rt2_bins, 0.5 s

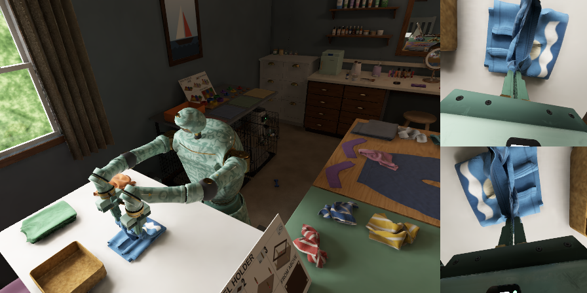R 680 -59 100, -1 17 -99, 100 0 0, 5. L 680 81 101, -1 -17 -98, -100 1 1, 4. Base. Camera 1081 853 920, -69 -53 -49, -59 81 -6

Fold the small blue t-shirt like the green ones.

0 149 129 98 128 128 128 247 151 129 99 127 128 127 249 128 128 128
